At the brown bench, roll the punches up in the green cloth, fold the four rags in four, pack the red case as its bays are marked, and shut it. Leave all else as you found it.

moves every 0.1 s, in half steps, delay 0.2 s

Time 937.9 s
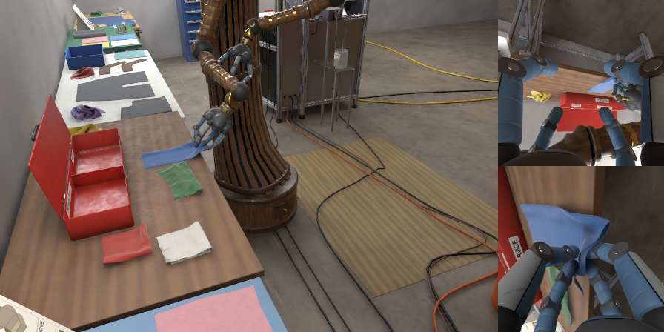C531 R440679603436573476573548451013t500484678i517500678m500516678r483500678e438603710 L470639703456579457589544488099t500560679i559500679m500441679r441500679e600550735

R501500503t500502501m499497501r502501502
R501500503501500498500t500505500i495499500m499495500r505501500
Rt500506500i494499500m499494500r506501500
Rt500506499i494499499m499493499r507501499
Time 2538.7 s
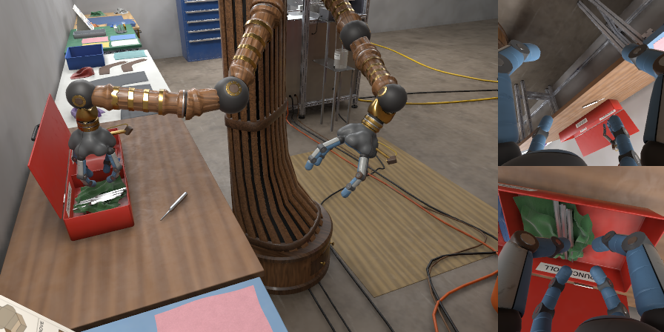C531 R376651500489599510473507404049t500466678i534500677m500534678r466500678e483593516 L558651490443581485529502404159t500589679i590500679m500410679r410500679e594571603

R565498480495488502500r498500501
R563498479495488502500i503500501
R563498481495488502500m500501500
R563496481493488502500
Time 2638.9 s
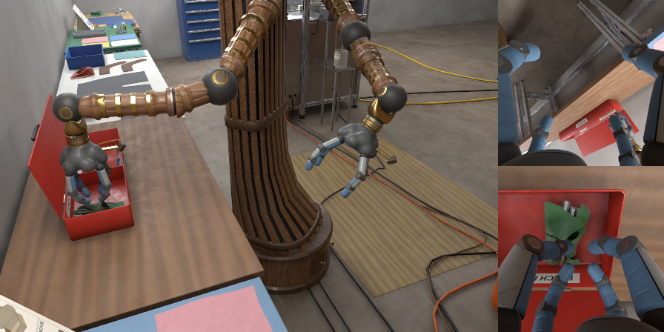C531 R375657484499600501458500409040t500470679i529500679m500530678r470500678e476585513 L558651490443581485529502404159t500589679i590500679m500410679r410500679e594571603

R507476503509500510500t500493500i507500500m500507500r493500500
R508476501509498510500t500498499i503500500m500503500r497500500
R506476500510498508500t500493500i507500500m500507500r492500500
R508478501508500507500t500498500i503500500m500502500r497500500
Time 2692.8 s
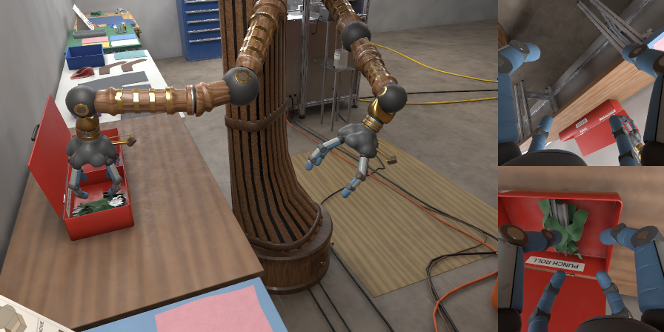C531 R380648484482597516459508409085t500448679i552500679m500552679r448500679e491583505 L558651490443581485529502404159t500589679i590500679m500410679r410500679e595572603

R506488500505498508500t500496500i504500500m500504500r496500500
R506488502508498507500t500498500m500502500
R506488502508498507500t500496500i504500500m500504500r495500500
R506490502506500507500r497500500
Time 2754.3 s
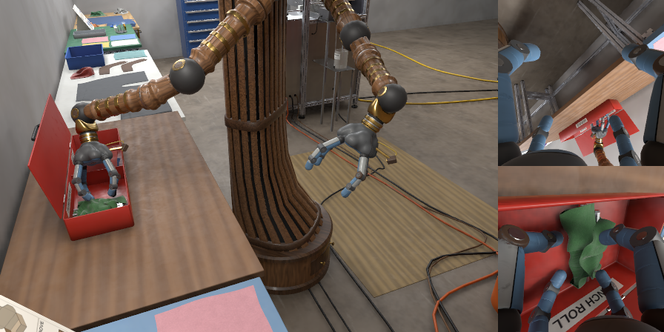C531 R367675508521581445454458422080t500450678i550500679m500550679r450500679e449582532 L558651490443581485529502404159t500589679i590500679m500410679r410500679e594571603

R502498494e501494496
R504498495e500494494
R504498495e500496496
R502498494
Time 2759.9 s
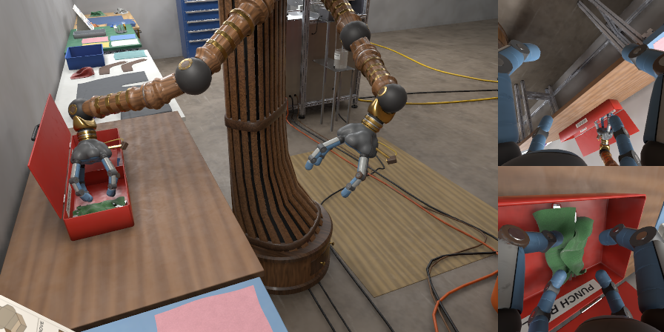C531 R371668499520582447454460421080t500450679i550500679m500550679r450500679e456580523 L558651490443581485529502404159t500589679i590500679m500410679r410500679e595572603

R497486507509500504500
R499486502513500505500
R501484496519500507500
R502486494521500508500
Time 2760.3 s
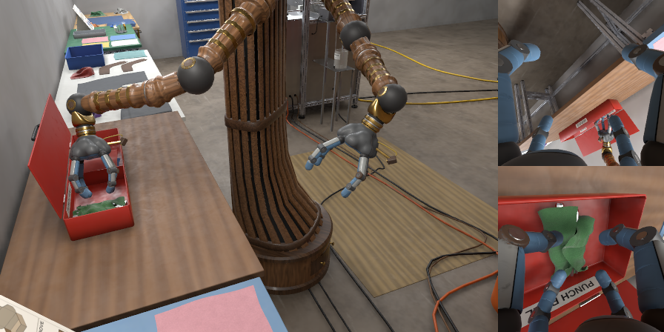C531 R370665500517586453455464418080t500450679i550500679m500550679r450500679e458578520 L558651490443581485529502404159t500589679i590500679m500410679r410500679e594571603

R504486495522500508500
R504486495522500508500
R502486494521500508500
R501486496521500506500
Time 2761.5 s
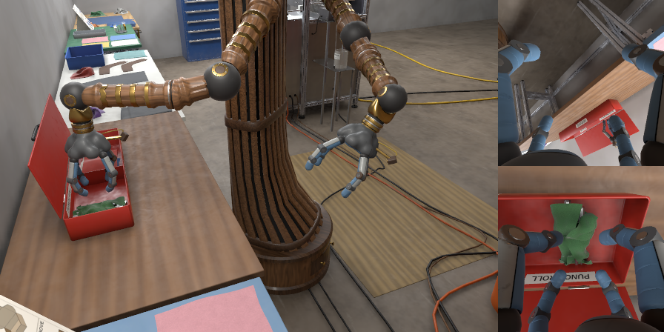C531 R373655495497600496458495409080t500450679i550500679m500550679r450500679e479580508 L558651490443581485529502404159t500589679i590500679m500410679r410500679e594572603

R513478483517500511500t500498500i502500500m500502500r498500500
R510482485513500511500
R511486487509500510500t500497500i502500500m500503500r497500500
R511488489510498508500t500497500i502500500m500503500r497500500
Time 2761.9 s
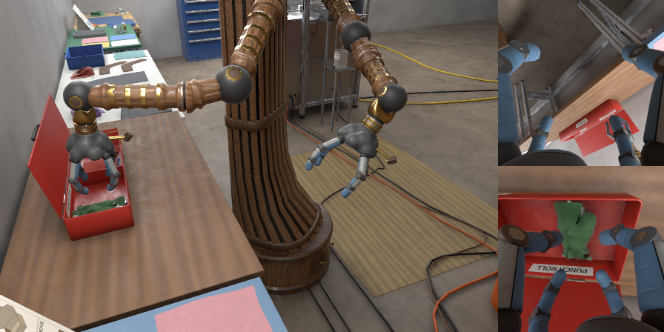C531 R376650491488599509458503409081t500450679i550500679m500550679r450500679e487581506 L558651490443581485529502404159t500589679i590500679m500410679r410500679e595572603

R511488489510498508500i502500500
R511488489508500507500t500497500i503500500m500503500r497500500
R511488489508500507500i503500500
R511488487508498507500t500497500i504500500m500504500r496500500
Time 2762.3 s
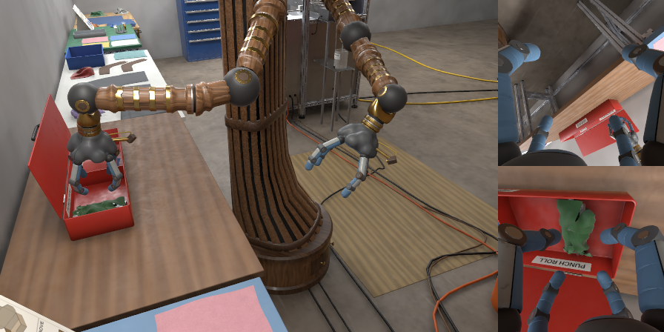C531 R378647488481597516459507409088t500446679i553500679m500553679r447500679e492583505 L558651490443581485529502404159t500589679i590500679m500410679r410500679e595572603

R511488489508498507500
R511488487510498508500t500496501i504500500m500504500r496500500
R511488489508500507500t500497501
R506494496505500504500t500498500
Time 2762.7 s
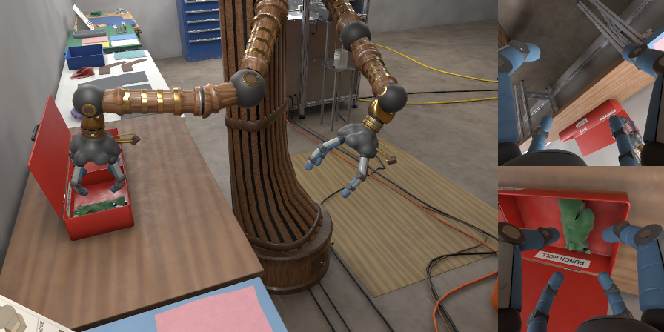C531 R381645485476595522459510409094t500443679i557500679m500557679r443500679e496584505 L558651490443581485529502404159t500589679i590500679m500410679r410500679e595572603

hold
R499498504
hold
R499498502
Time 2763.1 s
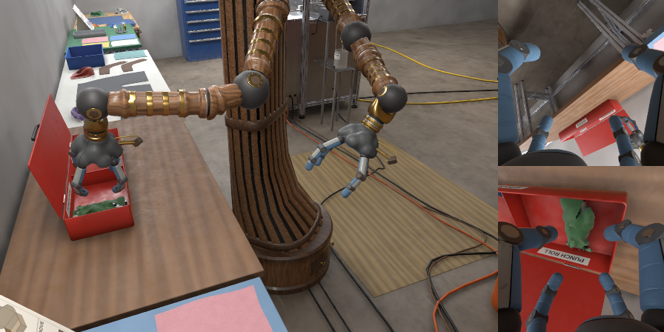C531 R382644483472593526459513410100t500440679i560500679m500559679r441500679e498585505 L558651490443581485529502404159t500589679i590500679m500410679r410500679e595572603

hold
R495504507498500499500t500502499i496500499m500497499r503500499e493492497
R489514513496500494500t500506499i491500498m500492498r508500498
R484520515493502489500t500501500i499500500m500499500r501500500
R480522518493502489500t500505500i492500499m500492499r508500499
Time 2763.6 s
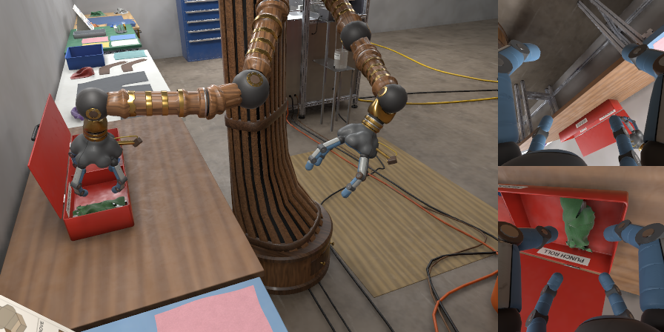C531 R382644483473593525459513410099t500441679i559500679m500559679r441500679e498584505 L558651490443581485529502404159t500589679i590500679m500410679r410500679e594572603

R481522516493502491500t500501501i500500501m500500501r500500501
R483522517493502491500t500503500i495500500m500496500r504500500
R483522517493502489500t500509498i488500497m500488497r512500497
R483522517493502489500t500501500i499500500m500499500r501500500
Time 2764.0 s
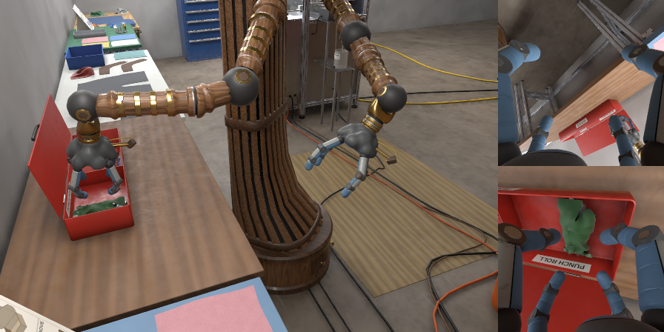C531 R378650487481596521459511410088t500446679i552500679m500553678r447500678e491582505 L558651490443581485529502404159t500589679i590500679m500410679r410500679e594571603

R483522517493502491500t500506499i493500498m500493499r507500499
R483522517493502491500t500499501i504500502m500503502r497500502
R481522516493502489500i499500501m500499501r500500501
R481522516493502489500t500506499i491500498m500492498r508500498
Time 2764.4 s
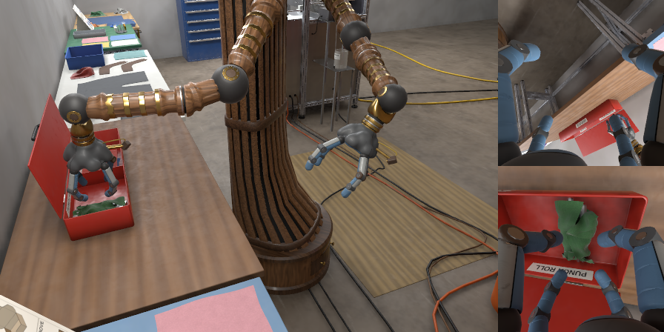C531 R374655490489598517458511410076t500451678i546500677m500546677r454500677e483581507 L558651490443581485529502404159t500589679i590500679m500410679r410500679e594571603

R486522514t500501500i499500500m500499500r501500500
R495522509t500505499i493500498m500492498r508500498
R500522504502500501500t500498501i506500502m500505502r495500502
R501522503504500501500
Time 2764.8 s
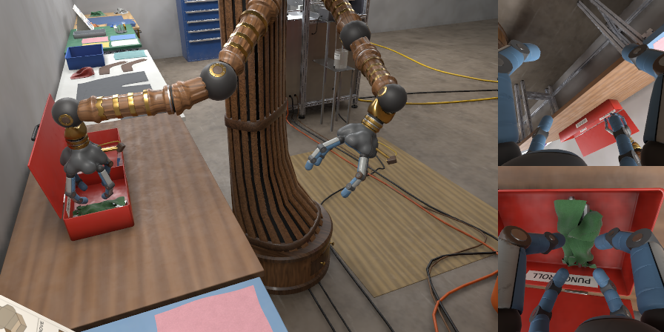C531 R371661492495599514458510410070t500454678i542500677m500543677r457500677e475579510 L558651490443581485529502404159t500589679i590500679m500410679r410500679e594571603

R499522502504500501500
R499522504504500501500
R499522504504500501500
R501522503504500501500
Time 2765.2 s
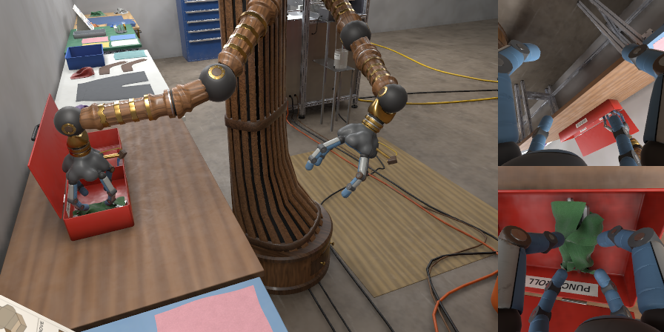C531 R371666492494598517458513410075t500453679i547500679m500547679r453500679e474581512 L558651490443581485529502404159t500589679i590500679m500410679r410500679e594571603

R501520503504500501500
R501514503503500503500
R499510502503500503500
R501508503
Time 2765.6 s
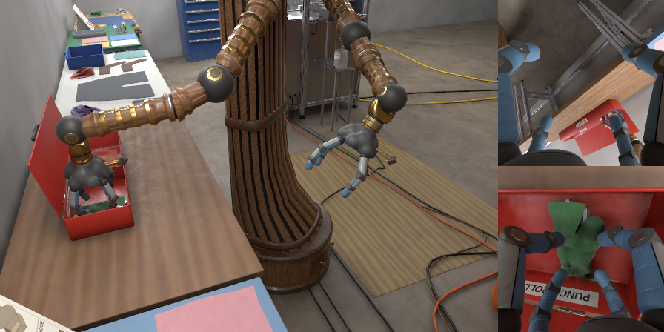C531 R371671492493598520457515411075t500453679i547500679m500547679r452500679e473582514 L558651490443581485529502404159t500589679i590500679m500410679r410500679e594571603

R500508504502500501500e487494500
R499510502504500501500
R500508500
R500510504504500501500
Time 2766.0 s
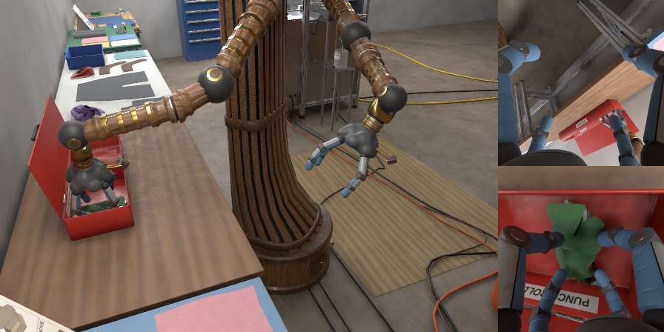C531 R371673492492597522457517411075t500453679i547500679m500547679r452500679e473583514 L558651490443581485529502404159t500589679i590500679m500410679r410500679e594571603

R500506506504500501500
R498500506504500501500
R497498507504500501500
R499498508506500502500
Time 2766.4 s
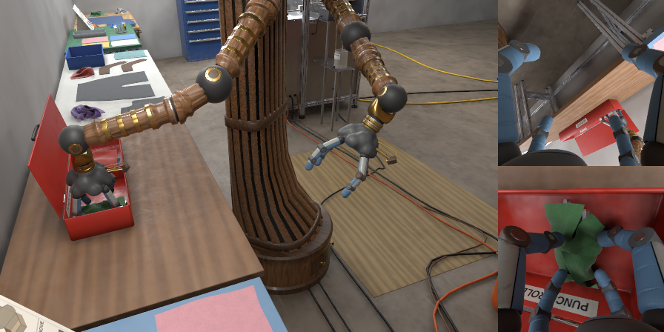C531 R371675492491596525457519412075t500453679i547500679m500547679r452500679e472583515 L558651490443581485529502404159t500589679i590500679m500410679r410500679e595572603

R499496508506500502500
R499496508506500502500
R499496508
R499496508504500501500
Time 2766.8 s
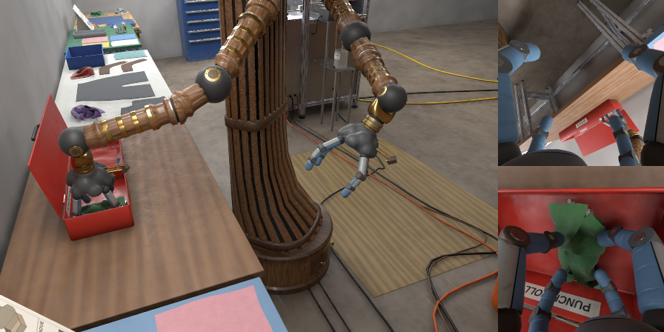C531 R371675493489595529456522413075t500453679i547500679m500547679r452500679e471583515 L558651490443581485529502404159t500589679i590500679m500410679r410500679e595572603

R497496507504500501500
hold
R501498503
R501498503
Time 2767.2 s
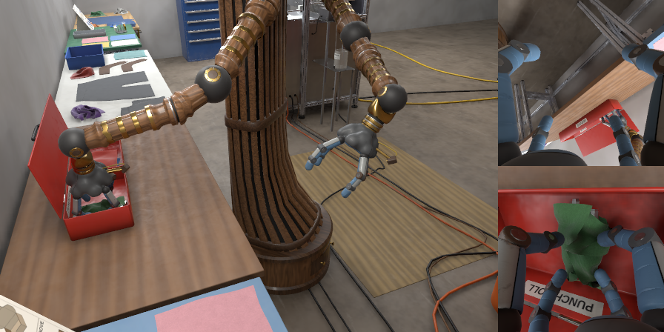C531 R370675495488594532456524413075t500453679i547500679m500547679r452500679e471583515 L558651490443581485529502404159t500589679i590500679m500410679r410500679e595572603

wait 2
R500496506502500501500
R499492508
R499492508504498501500
R497492507
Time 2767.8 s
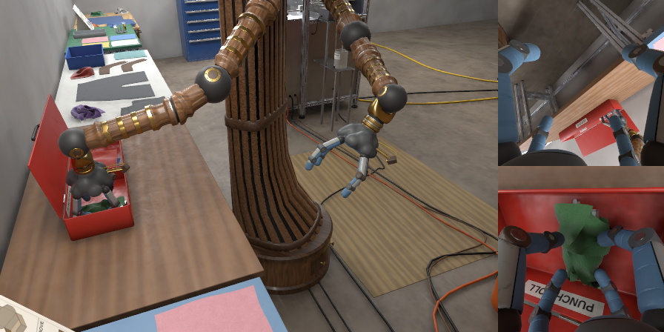C531 R370674495488594533456525414075t500453679i547500679m500547679r452500679e471583515 L558651490443581485529502404159t500589679i590500679m500410679r410500679e595572603

R496492509502500501500
R496492509502502501500
R498494510504500501500
R498494510
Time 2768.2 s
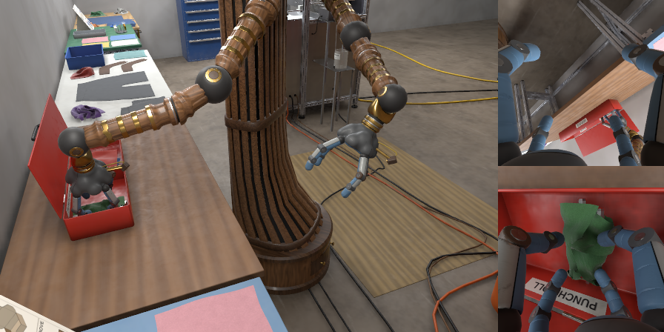C531 R370673496487593534456526414075t500453679i547500679m500547679r452500679e471584515 L558651490443581485529502404159t500589679i590500679m500410679r410500679e595572603

R498494510502500501500
R498494510504500501500
R498496512
R498496512502500501500
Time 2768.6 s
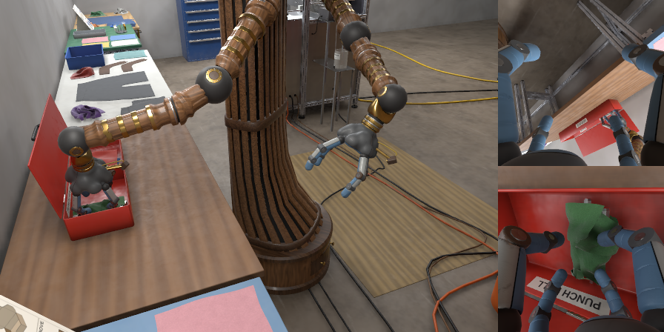C531 R369672498486592536456527414075t500453679i547500679m500547679r452500679e471584515 L558651490443581485529502404159t500589679i590500679m500410679r410500679e595572603

R498496512
R498498512502500501500
R498498512
R496498511
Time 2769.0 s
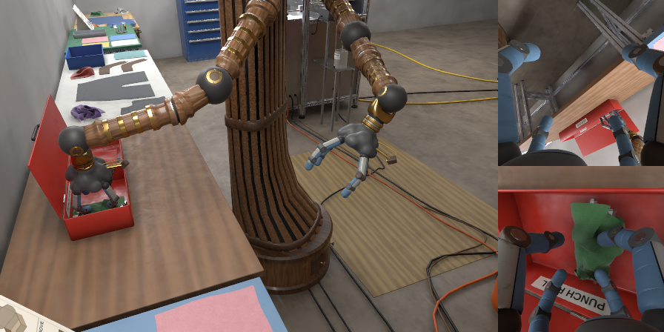C531 R369671499486591538456529415075t500453679i547500679m500547679r452500679e471584516 L558651490443581485529502404159t500589679i590500679m500410679r410500679e595572603

R496498511
R497498514
R497498514502500501500
R498498512
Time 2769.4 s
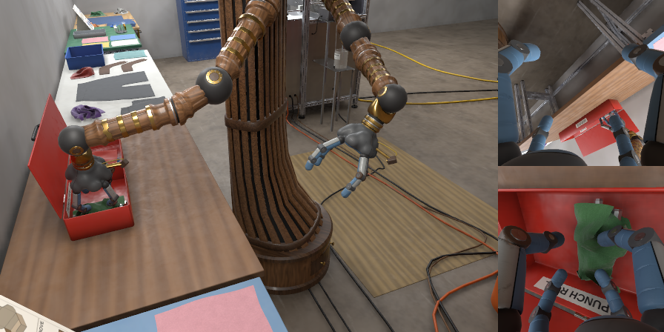C531 R368671501486591538456529415075t500453679i547500679m500548679r452500679e471585516 L558651490443581485529502404159t500589679i590500679m500410679r410500679e595572603

R498498512
R498498512
hold
hold
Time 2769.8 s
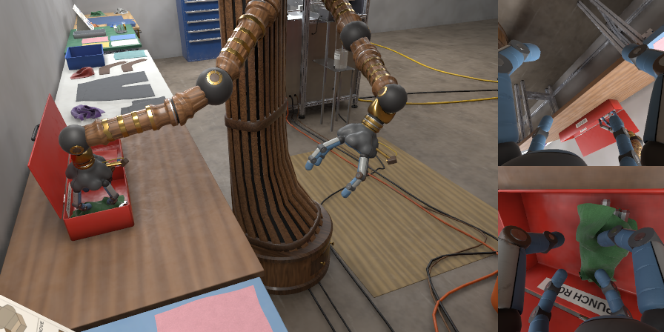C531 R367671503485591539456530415076t500453679i547500679m500548679r452500679e471585517 L558651490443581485529502404159t500589679i590500679m500410679r410500679e595572603

Rm499500499
hold
hold
R499492504
R498486506m500499500
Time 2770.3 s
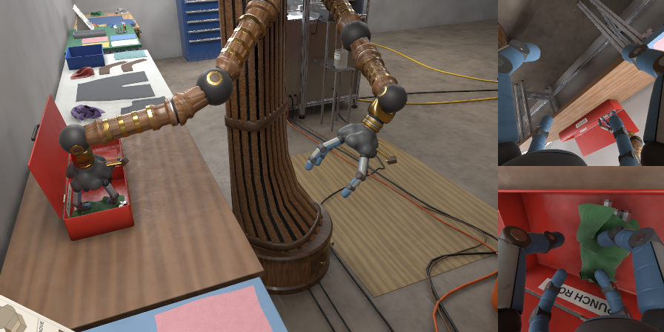C531 R367671504485591539456530415076t500453679i547500679m500548678r452500679e471586517 L558651490443581485529502404159t500589679i590500679m500410679r410500679e594572603

R499482508
R499482508498500499500
R497484507
R498484506498500499500
